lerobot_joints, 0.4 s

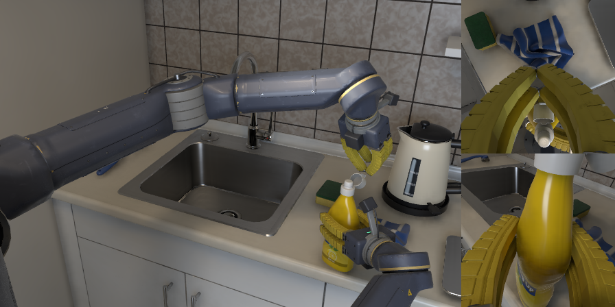R joints 58 -15 -25 35 -109 70 -100, 753 266 1021, 10 98 -18, 100 -10 0, 46. L joints 94 28 -84 64 -144 101 26, 836 275 1136, 41 16 -90, 35 -94 0, 0. Camera 170 -430 1642, 37 81 -46, 91 -41 0
{"right_j1.pos": 58.4, "right_j2.pos": -14.8, "right_j3.pos": -24.9, "right_j4.pos": 34.6, "right_j5.pos": -109.1, "right_j6.pos": 69.8, "right_j7.pos": -99.6, "right_grip.pos": 41, "left_j1.pos": 93.6, "left_j2.pos": 27.7, "left_j3.pos": -84.3, "left_j4.pos": 64.3, "left_j5.pos": -143.6, "left_j6.pos": 101.0, "left_j7.pos": 25.6, "left_grip.pos": 0}

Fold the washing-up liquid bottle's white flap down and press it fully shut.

{"right_j1.pos": 58.4, "right_j2.pos": -14.8, "right_j3.pos": -25.0, "right_j4.pos": 34.7, "right_j5.pos": -109.2, "right_j6.pos": 69.7, "right_j7.pos": -99.5, "right_grip.pos": 38, "left_j1.pos": 93.0, "left_j2.pos": 27.5, "left_j3.pos": -84.9, "left_j4.pos": 63.6, "left_j5.pos": -142.9, "left_j6.pos": 99.1, "left_j7.pos": 26.3, "left_grip.pos": 0}
